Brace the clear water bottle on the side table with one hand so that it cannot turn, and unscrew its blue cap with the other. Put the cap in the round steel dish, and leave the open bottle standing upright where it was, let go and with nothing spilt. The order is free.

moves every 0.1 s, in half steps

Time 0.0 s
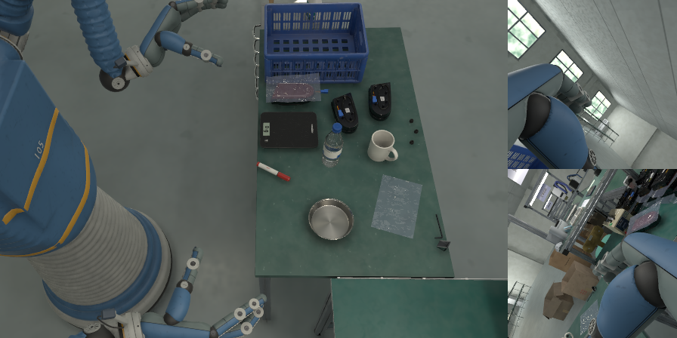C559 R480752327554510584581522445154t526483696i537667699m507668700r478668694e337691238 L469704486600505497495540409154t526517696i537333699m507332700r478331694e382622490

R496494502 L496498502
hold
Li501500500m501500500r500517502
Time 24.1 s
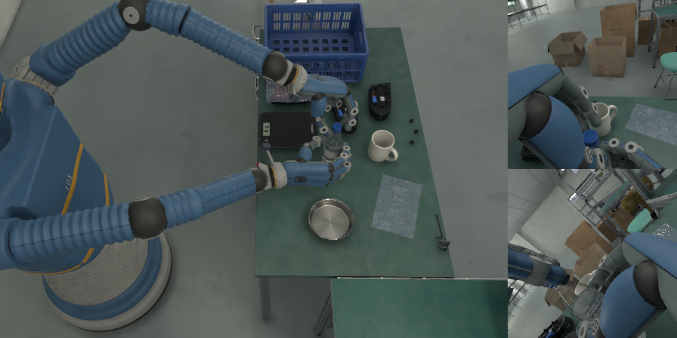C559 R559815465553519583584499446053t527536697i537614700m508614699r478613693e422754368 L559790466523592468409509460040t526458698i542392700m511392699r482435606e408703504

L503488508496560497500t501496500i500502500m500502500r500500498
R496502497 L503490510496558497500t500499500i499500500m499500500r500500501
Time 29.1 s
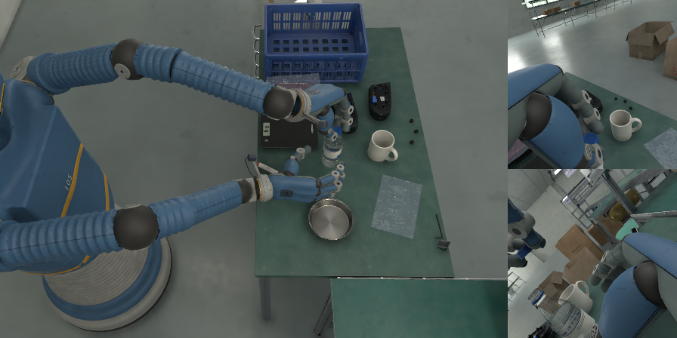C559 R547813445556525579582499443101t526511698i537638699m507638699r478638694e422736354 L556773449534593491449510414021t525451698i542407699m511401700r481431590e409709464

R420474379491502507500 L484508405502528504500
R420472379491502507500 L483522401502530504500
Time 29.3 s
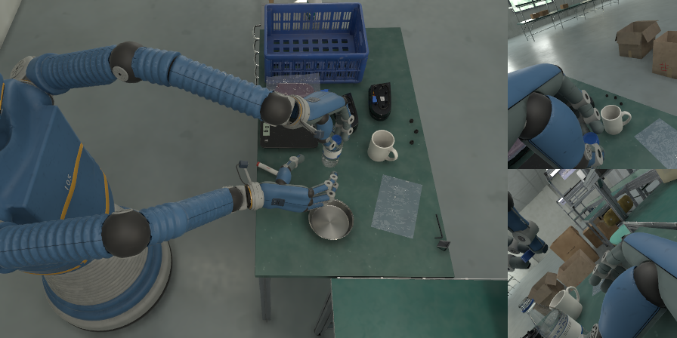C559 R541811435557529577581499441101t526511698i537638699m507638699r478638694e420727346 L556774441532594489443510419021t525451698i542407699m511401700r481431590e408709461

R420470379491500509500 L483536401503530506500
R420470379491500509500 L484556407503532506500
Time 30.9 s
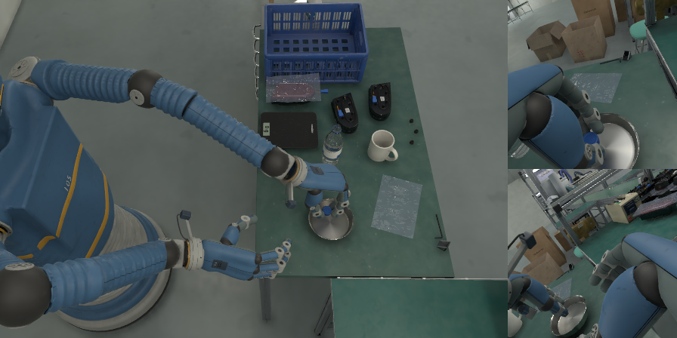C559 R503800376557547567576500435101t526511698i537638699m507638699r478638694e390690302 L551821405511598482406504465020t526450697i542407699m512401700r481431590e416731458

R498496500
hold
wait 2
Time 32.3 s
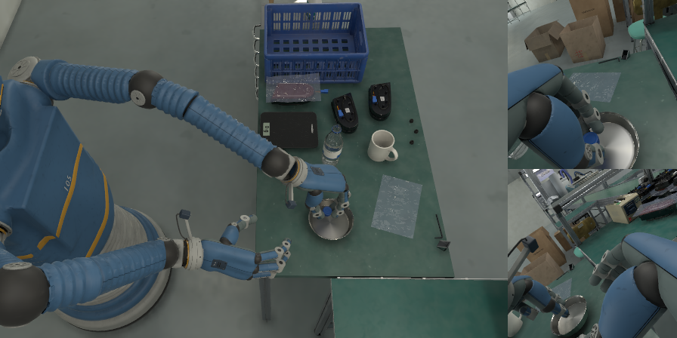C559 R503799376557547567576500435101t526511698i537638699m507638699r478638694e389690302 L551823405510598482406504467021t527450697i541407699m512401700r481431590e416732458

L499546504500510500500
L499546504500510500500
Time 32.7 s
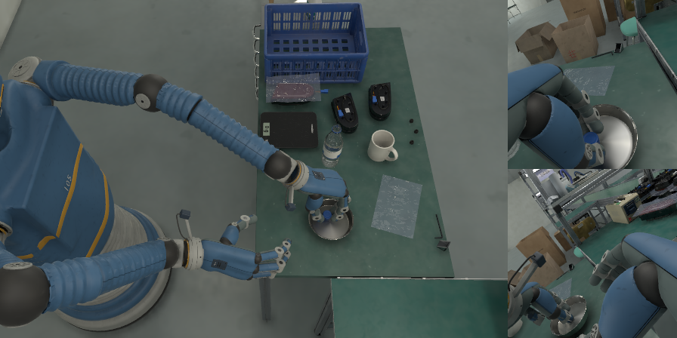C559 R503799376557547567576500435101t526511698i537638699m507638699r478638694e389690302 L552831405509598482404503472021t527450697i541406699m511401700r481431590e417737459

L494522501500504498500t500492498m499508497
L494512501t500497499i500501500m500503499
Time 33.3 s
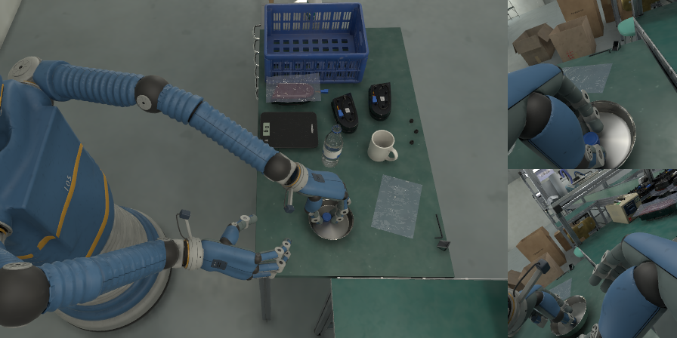C559 R503799376557547567576500435101t526511698i537638699m507638699r478638694e389690302 L552834405509598482404504473027t527453697i541403699m511398700r481431590e418738459

Lt500505500i500491500m500494499r500503507
Lt499502500i500492500m500496499r500502508
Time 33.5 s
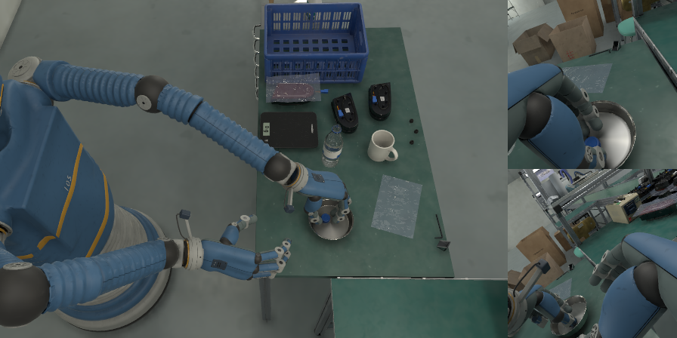C559 R503799376557547567576500435101t526511698i537638699m507638699r478638694e389690302 L552834405509598482404504473034t527456698i541398699m511395700r482433594e418738459

Lm500498499r500502508
Lr500501509
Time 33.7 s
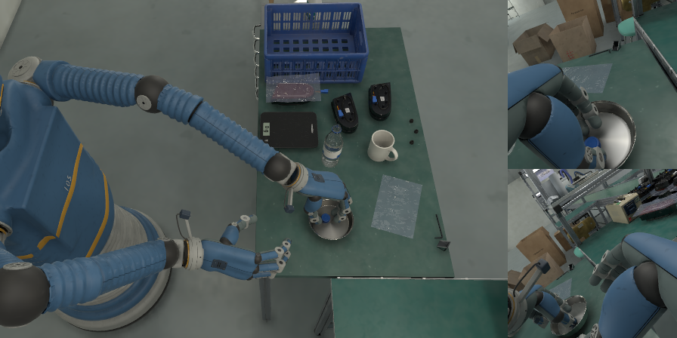C559 R503799376557547567576500435101t526511698i537638699m507638699r478638694e389690302 L552834405509598482404504473036t526456697i541395699m511393699r482433599e418738459

Lr500502507
L494496503r500502506
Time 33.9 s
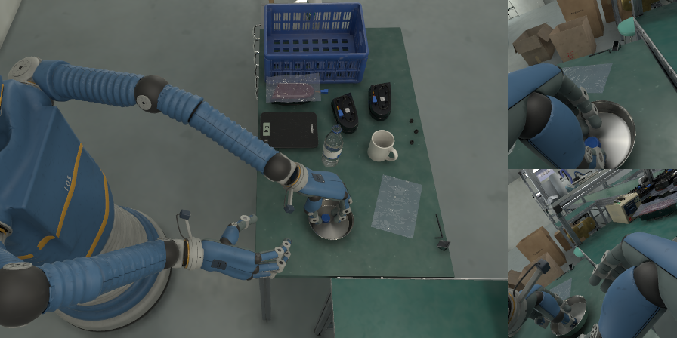C559 R503799376557547567576500435101t526511698i537638699m507638699r478638694e389690302 L552834405509598482404504473036t526456697i541395699m511394699r482435604e418738459

Lr500501503
hold
hold
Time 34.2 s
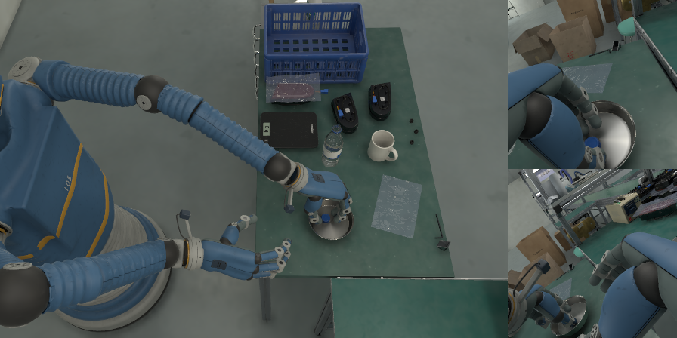C559 R503799376557547567576500435101t526511698i537638699m507638699r478638694e389690302 L552834405509598482404504473036t526456697i541395699m511394699r482436606e418738459

L494480503498502498500t500502500i500498500m500499500
L492462503497502494500
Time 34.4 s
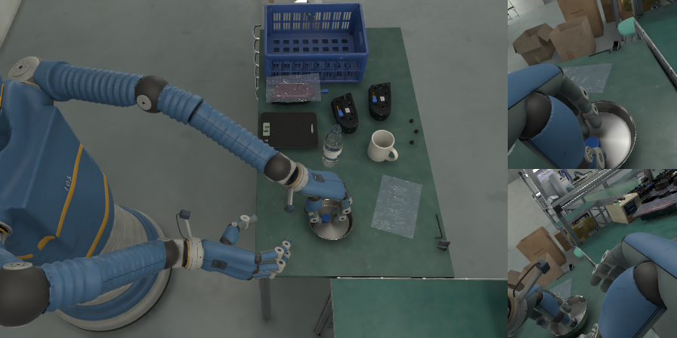C559 R503799376557547567576500435101t526511698i537638699m507638699r478638694e389690302 L552833405509598481404504473037t526456697i541394699m511393699r482436606e418738459

L490434503497502490500e494458513
L482412504498502486500t500505500i500495500m500495500e483428512
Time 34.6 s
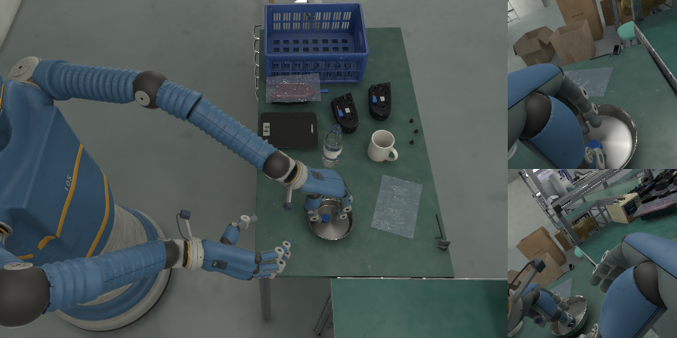C559 R503799376557547567576500435101t526511698i537638699m507638699r478638694e389690302 L552830405511597480404506473039t526458698i541393699m511393699r482436606e417733460

L470396506498502482500t500508500i500492500m500492500e471400508
L455388510498502482500e456382500
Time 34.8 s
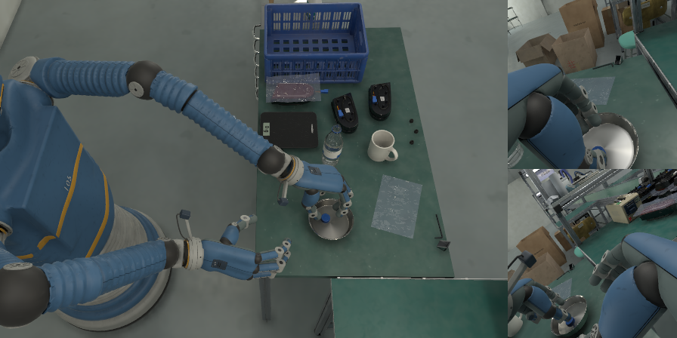C559 R503799376557547567576500436101t526511698i537638699m507638699r478638694e389690302 L551822405517596480404511474047t526462698i541389699m511389699r482436606e414723461

L437390514496502482500e441372495
L422398520498500482500e432376488
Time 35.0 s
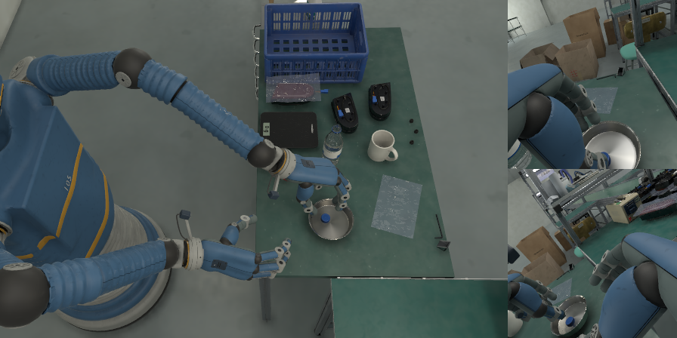C559 R503799376557547567576500436101t526511698i537638699m507638699r478638694e389690302 L547813406522595478405517474054t526465698i541385699m511385699r482436606e408710460

L416414521498500484500e424390475
L413428517498502486500e416412444
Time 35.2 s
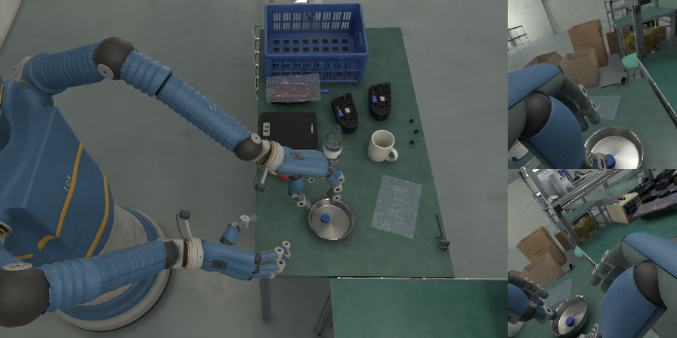C559 R503799376557547567576500436101t526511698i537638699m507638699r478638694e389690302 L541805408528593477406522474055t526465697i541385699m511385699r482436606e400698456

L421440514499502490500e418438428
L433456515501502492500e437458448
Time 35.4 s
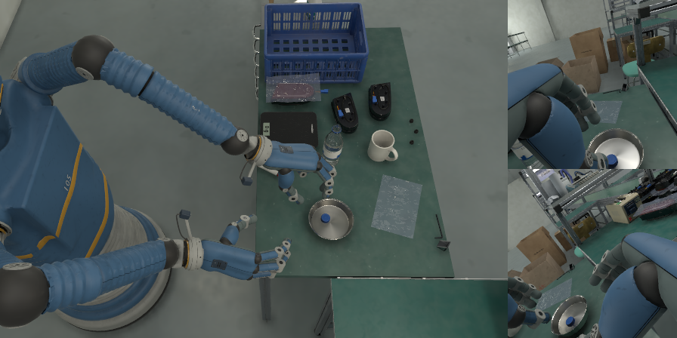C559 R503799376557547567576500436101t526511698i537638699m507638699r478638694e389690302 L535799409532592475407525474055t526466697i541385699m511385699r482436606e391691447

L445466515501500494500
L454474516501500494500
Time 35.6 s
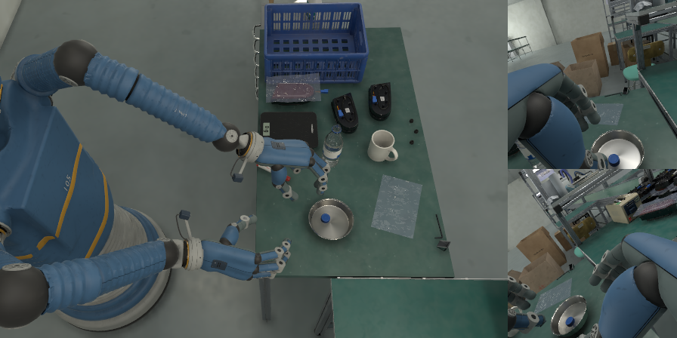C559 R503799376557547568576500436101t526511698i537638699m507638699r478638694e389690302 L531795410534591476407528475055t526466697i541385699m511385699r482436606e385688443

L458476515497500494500e511462583
L460478519498500496500e512470581
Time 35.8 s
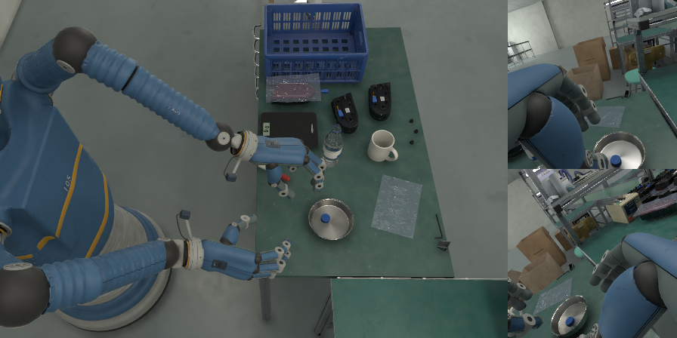C559 R503799376557547567576500436101t526511698i537638699m507638699r478638694e389690302 L528793411537590476408531474055t526466698i541385699m511385699r482436606e385683451

L469484512498502498500
hold
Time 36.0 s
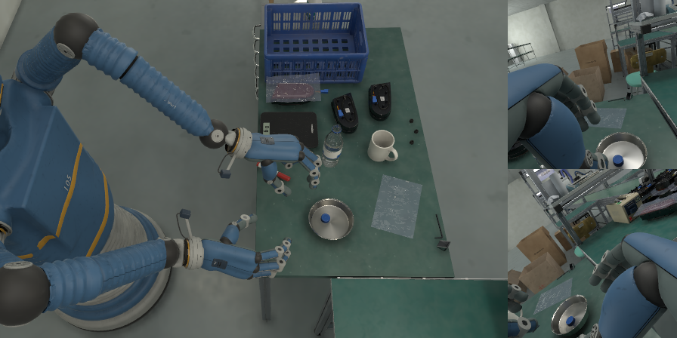C559 R503799376557547567576500436101t526511698i537638699m507638699r478638694e389690302 L525791412538589476409532474055t526466698i541385699m511385699r482436606e385680457

R498496500
L498498500
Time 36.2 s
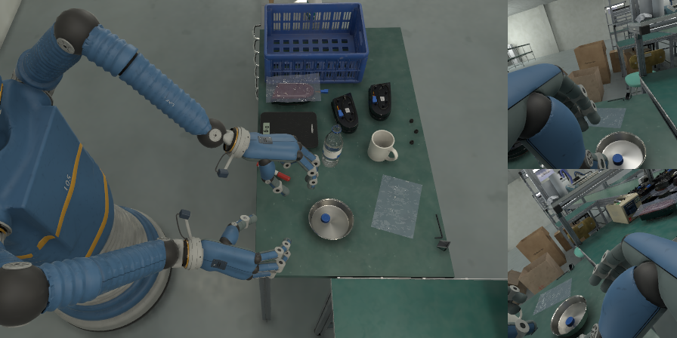C559 R503799376557547567576500435101t526511698i537638699m507638699r478638694e389690302 L525791412538589475409532475055t526466698i541385699m511385699r482436606e385680459

R498496502
hold
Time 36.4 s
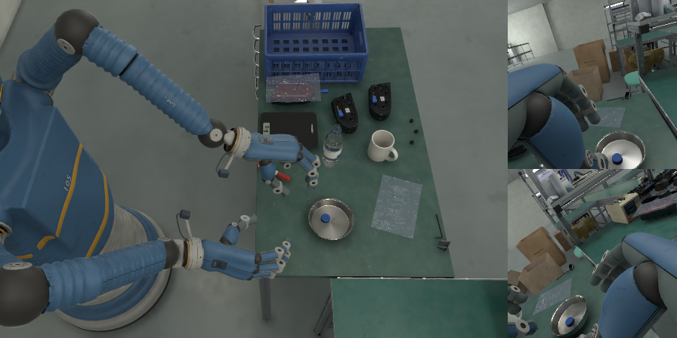C559 R503799376557547567576500435101t526511698i537638699m507638699r478638694e389690302 L525791412537589475408531475055t526466698i541385699m511385699r482436606e385680458

L496496502
hold
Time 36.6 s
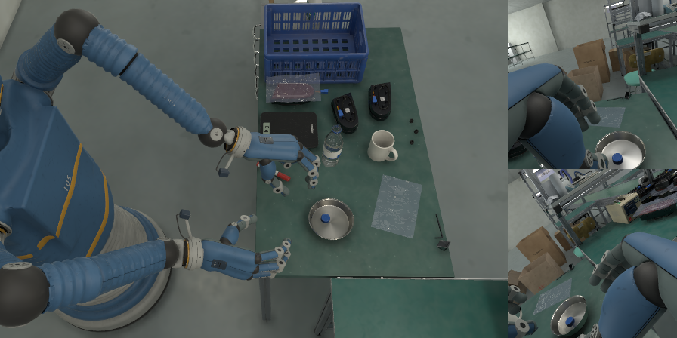C559 R503799376557547567576500435101t526511698i537638699m507638699r478638694e389690302 L525791412537589475408531475055t526466698i541385699m511385699r482436606e385680458

hold
hold
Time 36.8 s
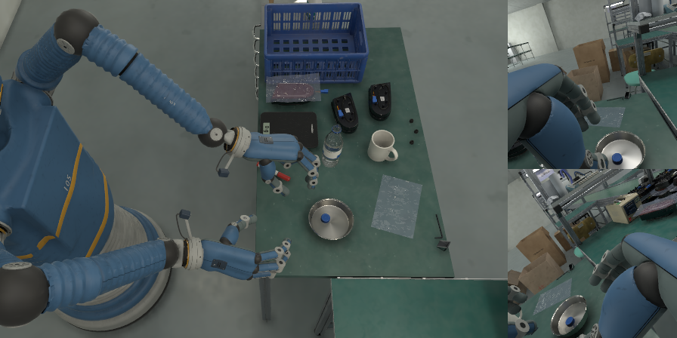C559 R503799376557547567576500435101t526511698i537638699m507638699r478638694e389690302 L525791412537589475408531475055t526466698i541385699m511385699r482436606e385680458

hold
hold
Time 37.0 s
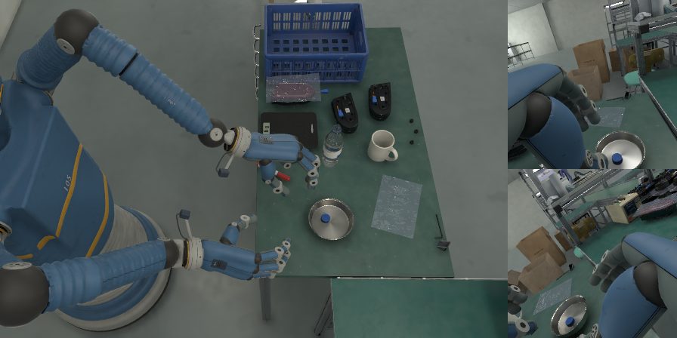C559 R503799376557547567576500435101t526511698i537638699m507638699r478638694e389690302 L525791412537589475408531475055t526466698i541385699m511385699r482436606e385680458

hold
hold
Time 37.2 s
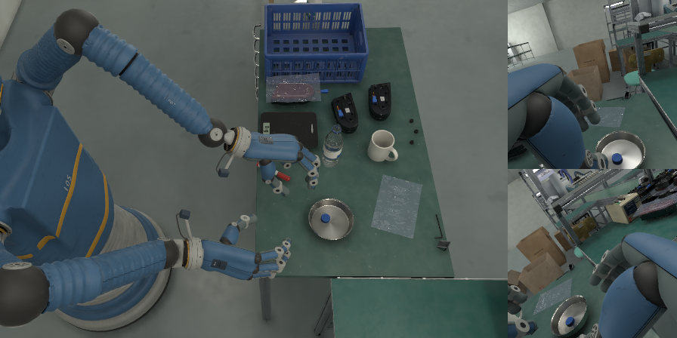C559 R503799376557547567576500435101t526511698i537638699m507638699r478638694e389690302 L525791412537589475408531475055t526466698i541385699m511385699r482436606e385680458

done
